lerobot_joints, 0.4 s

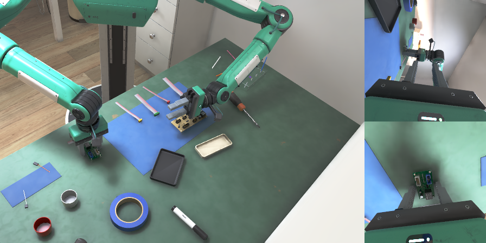R joints 86 20 -104 82 -92 74 -148, 635 -60 12, 0 0 -100, 52 -86 0, 51. L joints 68 69 -102 112 -135 -29 111, 557 205 120, 50 -86 1, -1 0 100, 36. Torso joints 594. Camera 1323 58 947, -65 16 -74, 9 99 14
{"right_j1.pos": 86.4, "right_j2.pos": 20.0, "right_j3.pos": -104.4, "right_j4.pos": 82.3, "right_j5.pos": -91.5, "right_j6.pos": 73.9, "right_j7.pos": -148.1, "right_grip.pos": 46, "left_j1.pos": 68.1, "left_j2.pos": 69.3, "left_j3.pos": -101.7, "left_j4.pos": 112.1, "left_j5.pos": -134.8, "left_j6.pos": -28.8, "left_j7.pos": 110.6, "left_grip.pos": 32, "t1.pos": 593.9}

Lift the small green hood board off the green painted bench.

{"right_j1.pos": 86.7, "right_j2.pos": 20.4, "right_j3.pos": -104.1, "right_j4.pos": 83.0, "right_j5.pos": -91.6, "right_j6.pos": 73.9, "right_j7.pos": -147.3, "right_grip.pos": 26, "left_j1.pos": 68.1, "left_j2.pos": 69.3, "left_j3.pos": -101.7, "left_j4.pos": 112.1, "left_j5.pos": -134.8, "left_j6.pos": -28.8, "left_j7.pos": 110.5, "left_grip.pos": 32, "t1.pos": 594.0}
